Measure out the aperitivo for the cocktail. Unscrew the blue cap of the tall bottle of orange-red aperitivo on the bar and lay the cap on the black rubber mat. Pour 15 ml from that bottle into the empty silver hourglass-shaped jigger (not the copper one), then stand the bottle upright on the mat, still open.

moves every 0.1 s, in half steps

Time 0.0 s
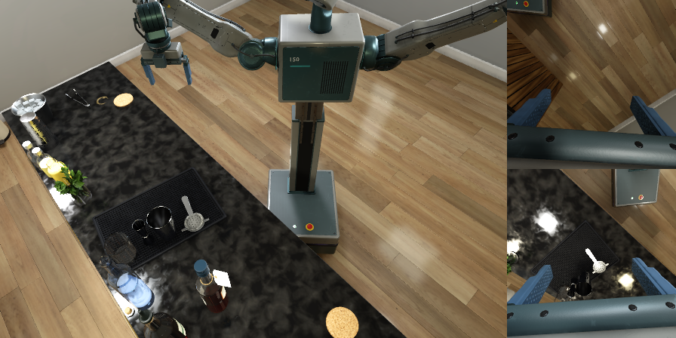C552 R423673473500600500600500493110e401641558 L716675402500600500600500493110e679628484

R501498503 L501498503
R499506497499504497500 L494504498498498503500
R501518491500510493500 L483512489496492509500
R499542476499522483500 L462532475493486522500
R501568458499536473500 L438554457489478536500
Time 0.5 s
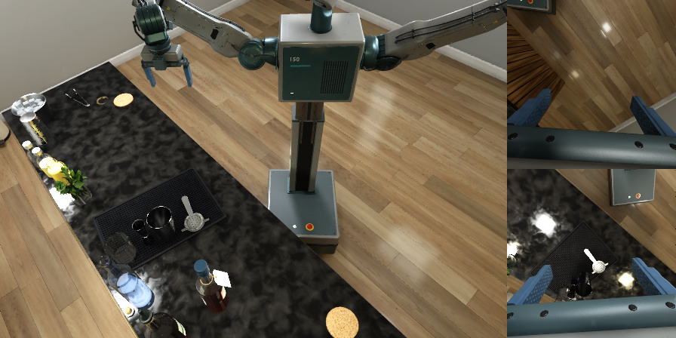C552 R424675472503600500599497489110e399644556 L715677401496600498600504496110e679628484

R502588439500548464500 L416574442484472547500
R502600425501558458500 L399588436482470557500
R505604412502562456500 L386594437480468563500
R511606402504566454500e459682413 L379598444477468568500
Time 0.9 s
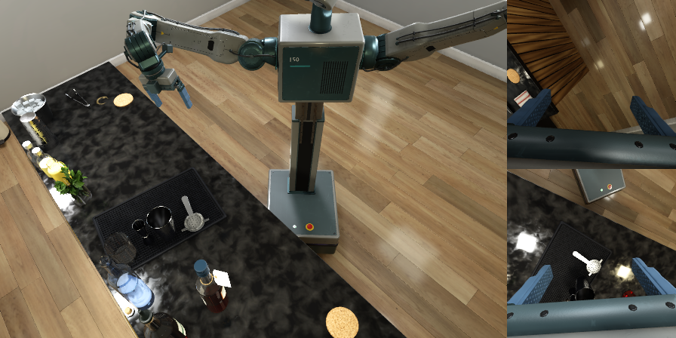C552 R424690461523597496589477462110e388669545 L700690391470595487595531509110e682633482

R515602397504566454500e476676413 L378594453476468570500
R519596395506566454500 L380586464476468570500
R519590391506564454500 L382578475478466569500
R522590378508566455500 L381570481478462569500
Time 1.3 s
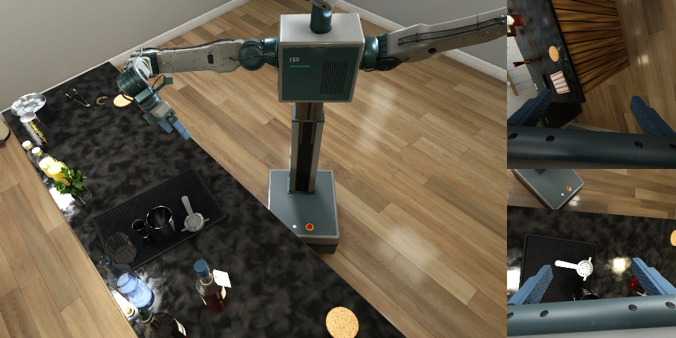C552 R426703446542590489566461436110e385697530 L684703384445579471578560517110e689641486

R524590365511566454500 L380564490480458571500
R528590356512568453500 L381558499480454571500
R531586348514568454500 L386552509483450570500
R532584346514568454500 L394546519486446569500
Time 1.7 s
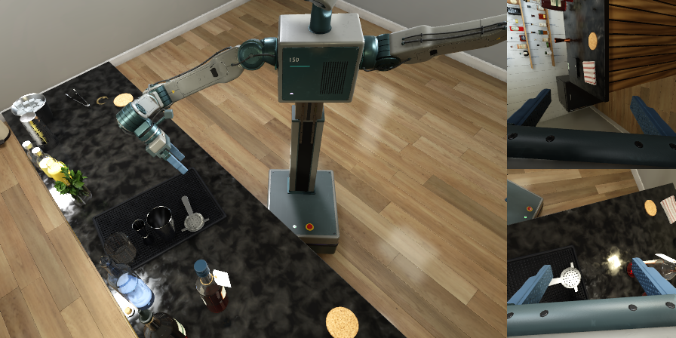C552 R430720422558577474523454414110e393725513 L663714382429547447541588523110e699653495

R530578352514564457500 L404540530490446566500
R525566375512556463500 L421534532495454554500
R520552401510544471500 L438526533499462545500
R513542418508536477500 L448520528503470535500
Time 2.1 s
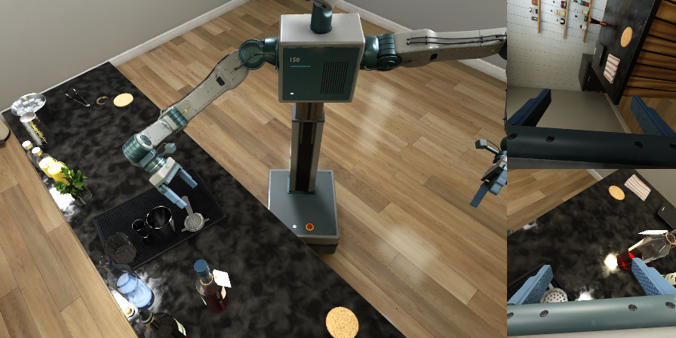C552 R435731401564566461486460409110e405741500 L650721385436522427505597525110e708676507

R511536426508532481500 L453516524502474533500e513614542
R507532435507528483500 L460516521504478527500e506590530
R507528445505524484500 L467518521505482522500e501582524
R506522454504522486500 L472518520507486519500e500584522
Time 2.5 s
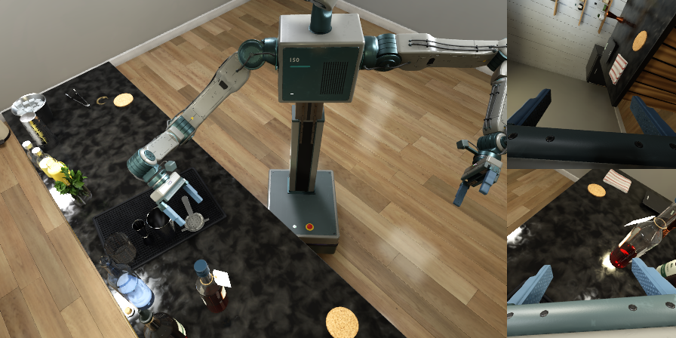C552 R436737390563562454468466411110e412747494 L644724387443514419486595527110e709693513

R506520458505520489500 L475518520507486519500
R506518461505518489500 L476516518505488518500
R506518461505516489500 L477514516505486518500
R505518460505516489500 L477512513505486518500
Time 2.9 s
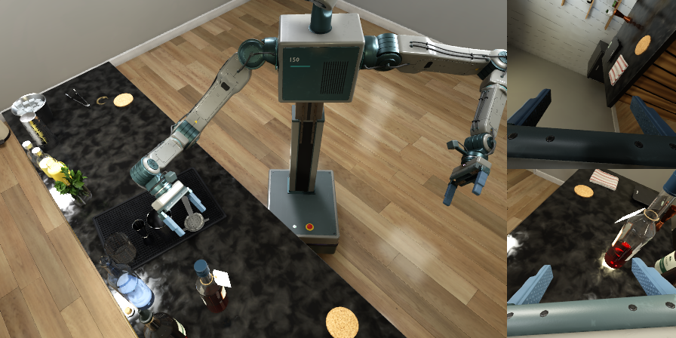C552 R437740383562559449457471414110e416750490 L640727389448512416475593528110e708706516

R503520459505518489500 L475516512507486519500e478598515
R505524456506520487500 L468522508508490520500
R506526451504522486500 L458530509510492521500
R509526446505524484500 L452534507512494522500
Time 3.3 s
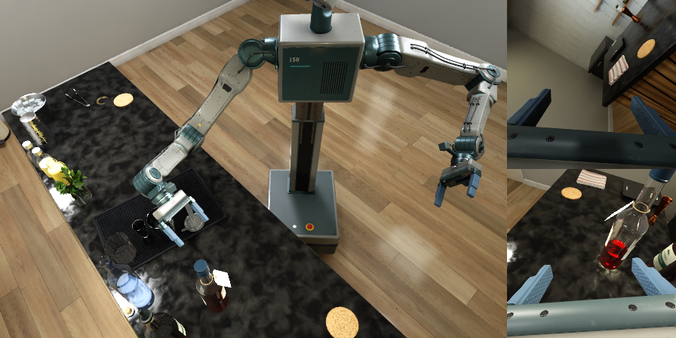C552 R438744376561557445447477418110e421752486 L635731390453510412463588530110e704724518

R508528443505526484500 L448536506513496523500
R510530442508526484500 L447536504515494524500
R509536432508530481500 L433544497516496530500
R512544417510536478500 L411554487522500536500
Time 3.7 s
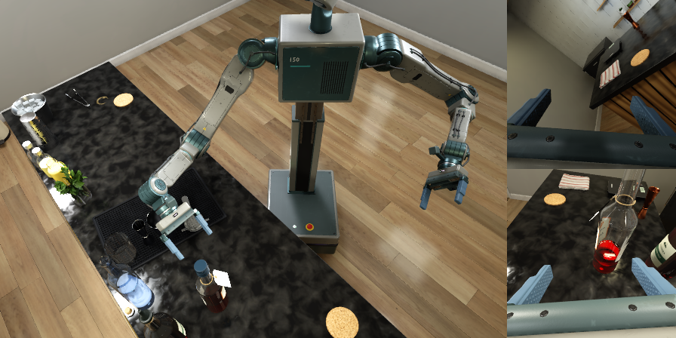C552 R440749366558554438434486426110e427755482 L627737390454510412451580535110e692747518

R514546413509538475500 L385562475523504541500
R513540422510534478500 L362562462525512545500
R508530443507524483500 L345558451523518546500
R504516469504514491500 L335548445521522545500
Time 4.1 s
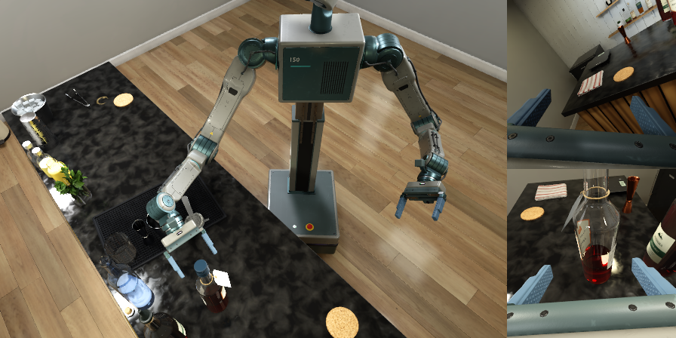C552 R442756354552550431421498439110e435756475 L609748384449510415436562546110e662776512

L332540442519524541500
L333530441517524540500
L333526441516526537500
L334522439516524534500
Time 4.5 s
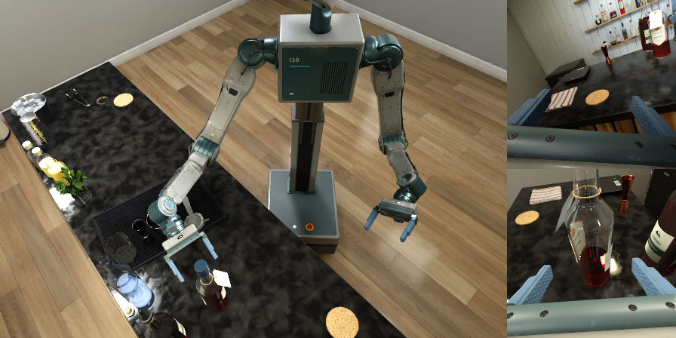C552 R442757352551550430419500441110e436757474 L583754374437505423431542559110e628787499

L335522437517524533500
L337522439518524531500
R502496501 L339524440519524529500
L339528442521522526500
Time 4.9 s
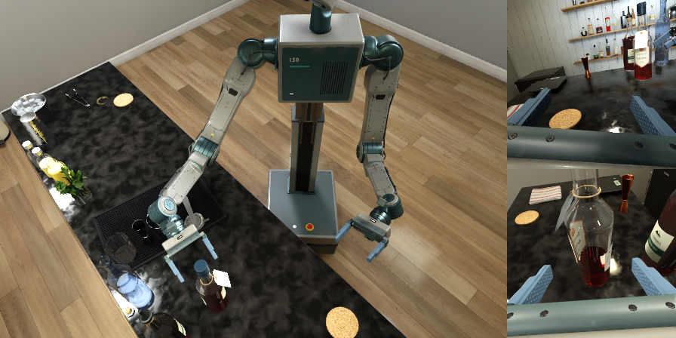C552 R442757352551550430419500441110e436757474 L557758364427499432434524571110e604785488

L345532444523520523500
L358538447526518519500
L382540454525514514500
L413536465521510509500
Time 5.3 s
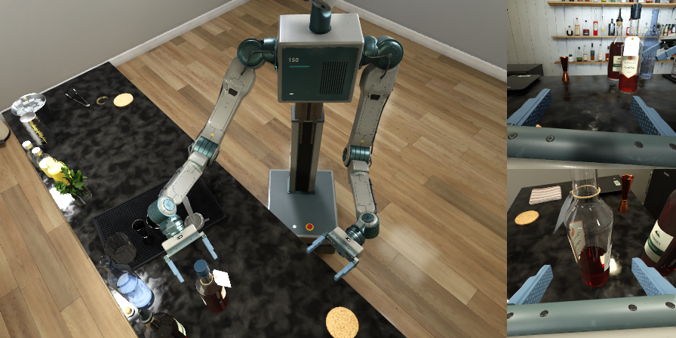C552 R442757352551550430419500441110e436756474 L534763355420498440440507580110e588779477

L446528477516506505500
L472516489
hold
hold
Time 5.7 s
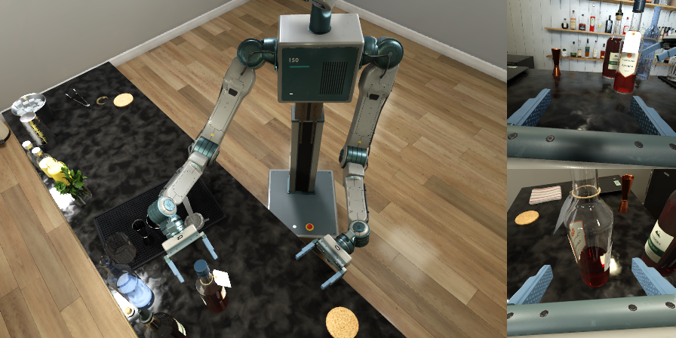C552 R442757352551550430419500441110e436757474 L526767352419500442442500581110e584775473

hold
hold
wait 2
R505494503 L508496503
R504492505 L508494503
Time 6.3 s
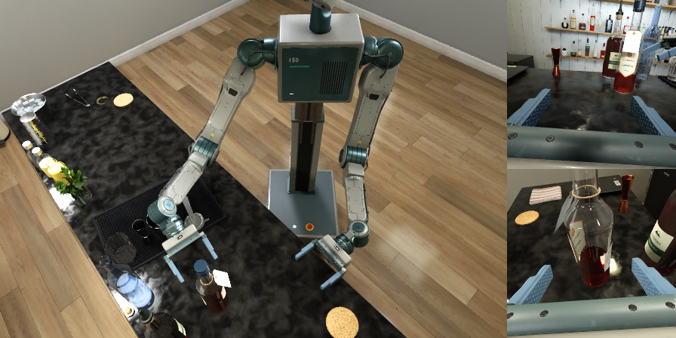C552 R442757352551550430419500441110e436757474 L526767351419500442442500581110e584775473

hold
hold
R503496502
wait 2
R507500497
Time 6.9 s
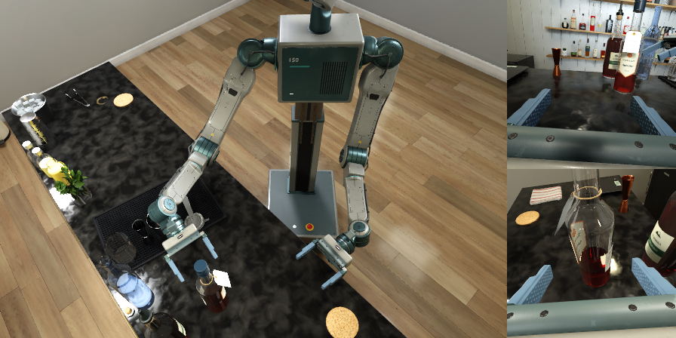C552 R442757352551550430419500441110e436757474 L527767351419500442442500581110e585776473

R512504489
R521514475
R529522464
R536530452
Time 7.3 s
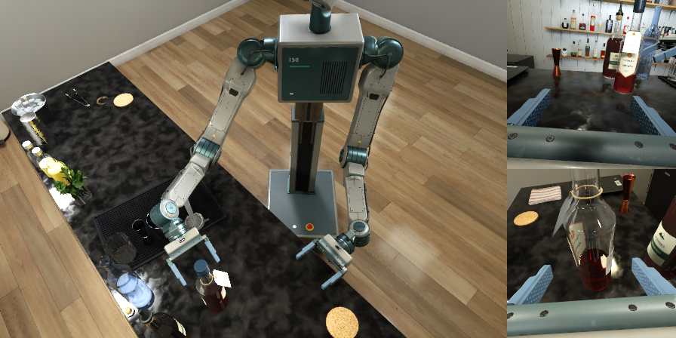C552 R444759349551550430419500441110e439756472 L527767352419500442442500581110e585776473

R539534444
R541534445
R538532449
R531524460
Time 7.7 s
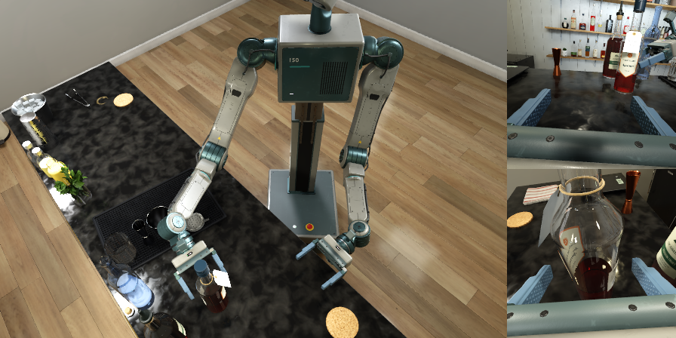C552 R450765340551550430419500441110e446754465 L527767351419500442442500581110e585776473

R524516470
hold
R509502494
hold
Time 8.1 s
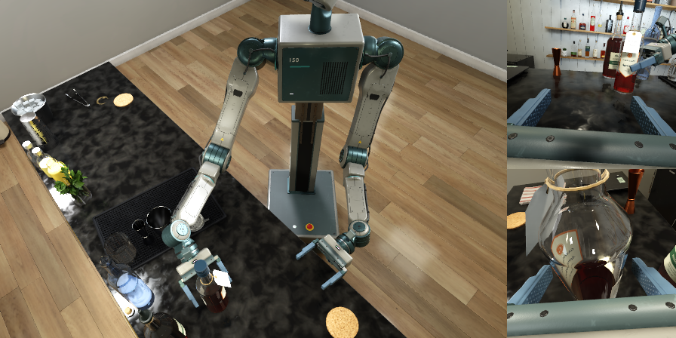C552 R453767336551550430419500441110e449753461 L527767351419500442442500581110e584776473

hold
hold
R503496502500502500460
R503496502500502500460
R503496502500500500460
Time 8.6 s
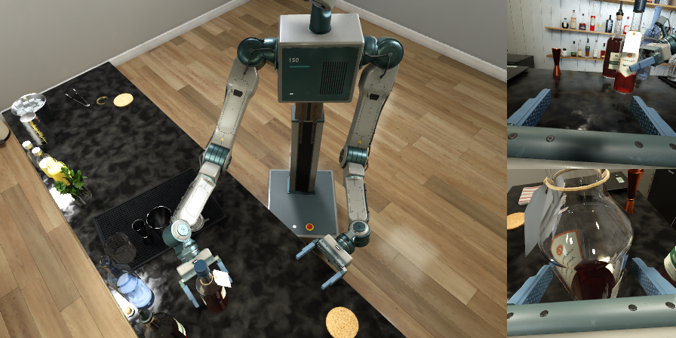C552 R453767336551550430419500441110e449753461 L527767351419500442442500581110e585776473

hold
hold
R501496503500500500460
R502496504500500500460
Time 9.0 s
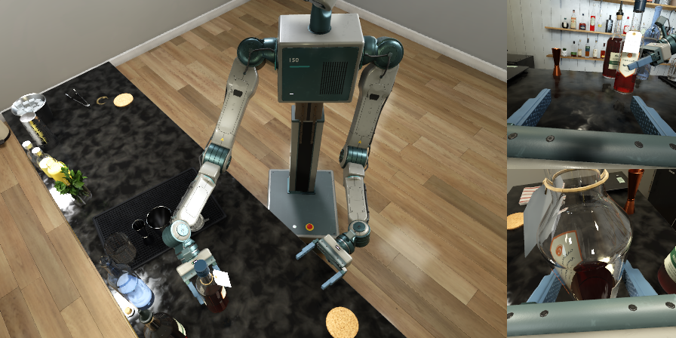C552 R453767336551550430419500441076e449753461 L527767351419500442442500581110e584776473

R502496504500500500490
R502496504500500500490
R502496504500500500490
hold
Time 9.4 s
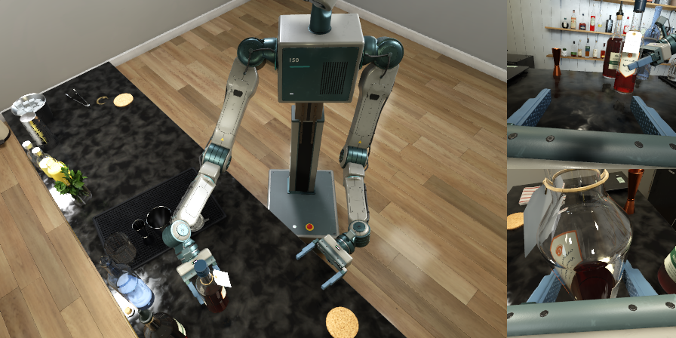C552 R453767336551550430419500441076e449753461 L527767351419500442442500581110e585776473

hold
hold
hold
hold
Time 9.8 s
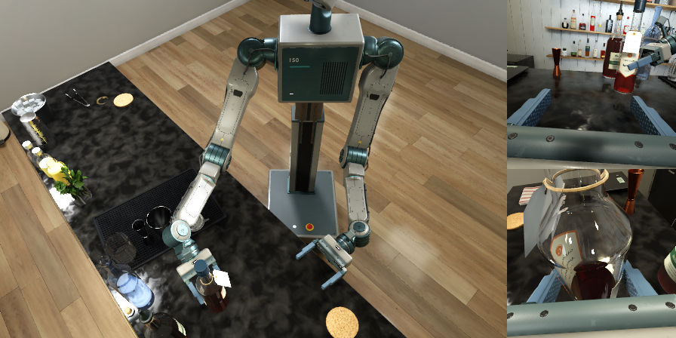C552 R453767336551550430419500441076e449753461 L527767351419500442442500581110e584776473

R502490504
R502484504
R508470503
R517456504500498500500
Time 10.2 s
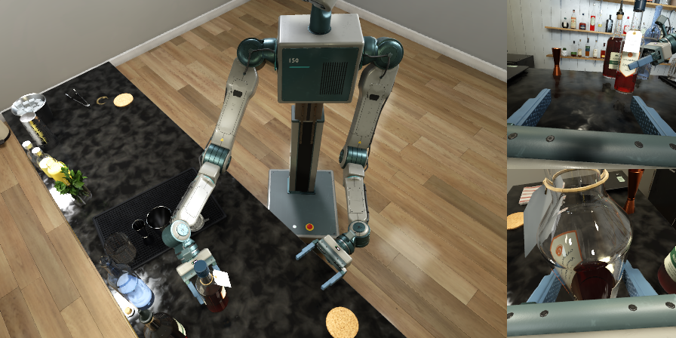C552 R453766336551551431419501441076e449753461 L526767351419500442442500581110e584776473

R538446504497496501500
R563446506497492501500
R593452508497488501500
R617460507498484499500
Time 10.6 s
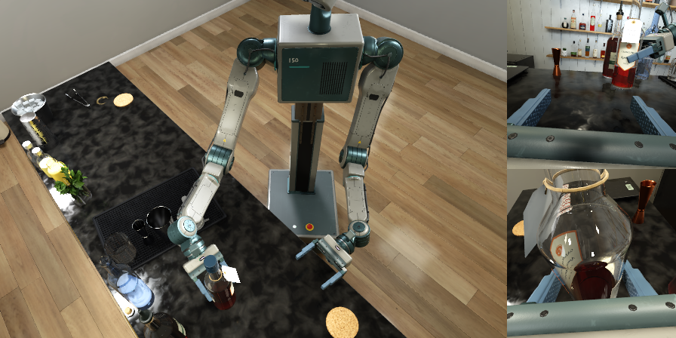C552 R462760336554550433422500438076e452753460 L527767351419500442442500581110e585776473

R633468508498480499500
R641472511498480499500
R643472512498480499500
R643472515500480500500
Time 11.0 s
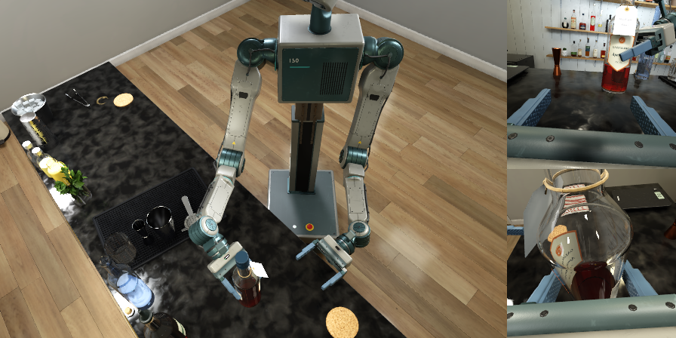C552 R484757337561550439429500430076e463755458 L527767351419500442442500581110e584776473

R643472515500480500500 L498494503
R642472517498480499500 L492496497
R633474516498482499500 L479496489
R619476516498484499500 L465496477
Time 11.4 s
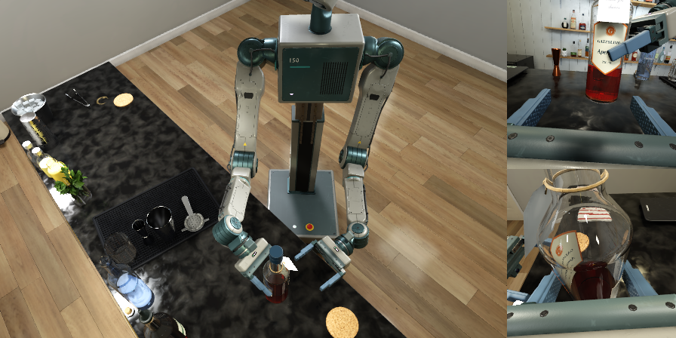C552 R505754339567550445436500423076e475756455 L525767350419500442442500581110e584775472

R594480514498488499500 L448496466
R567482511498490499500 L435496457
R539486509 L429496456
L432494458
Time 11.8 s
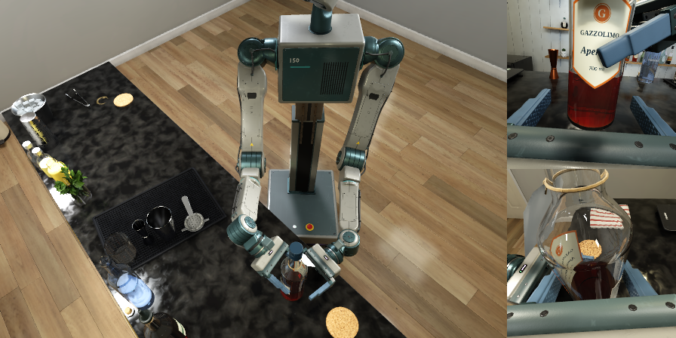C552 R515752340569550448440500420076e483755454 L516767344419500442442500581110e579769465

L447494468
L462494478
L478494490
hold
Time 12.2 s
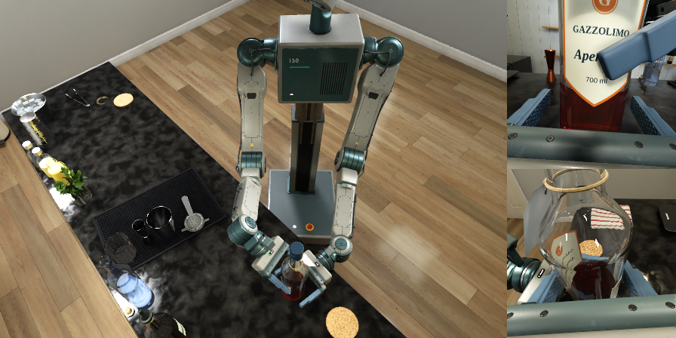C552 R516752340570550449441500419076e483755454 L509767338419500442442500581110e576762459

hold
hold
hold
hold
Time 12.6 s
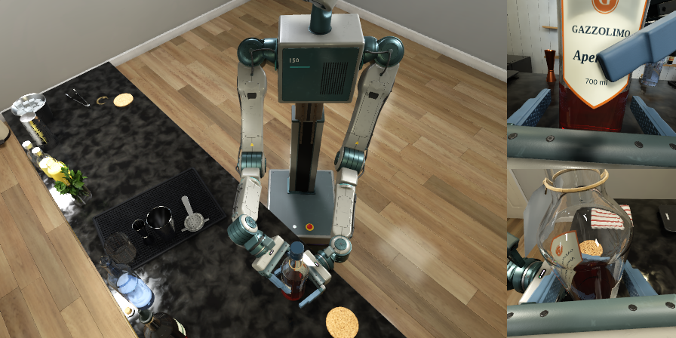C552 R516752340570550449441500419076e483756454 L508767338419500442442500581110e576762459

R502492504
hold
R503490507 L502492508
hold
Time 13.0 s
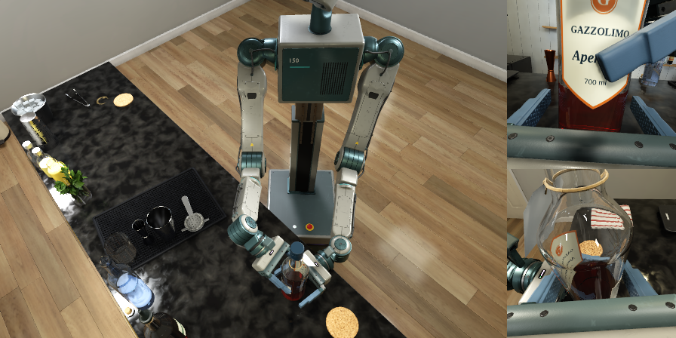C552 R516752340570550449441500419076e483755454 L508767338419500442442500581110e576762459

hold
hold
hold
L502494504500500500460
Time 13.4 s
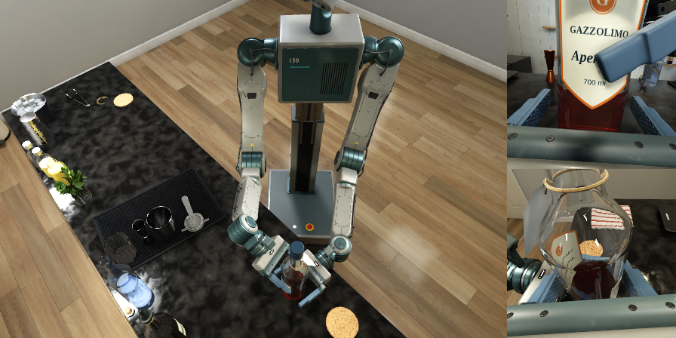C552 R516752340570550449441500419076e483756454 L508767339419500442442500581110e576762459

L502494504500500500460
L502494504500500500460
L501494506500500500460
L501496506499500502460
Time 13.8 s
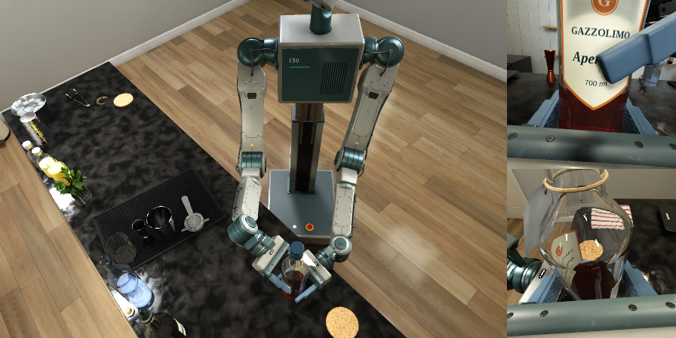C552 R516752340570550449441500419076e483756454 L508767338419500442442500581076e576762459

L501494506499500502490
L501496506500500500490
L503494507500500500490
hold
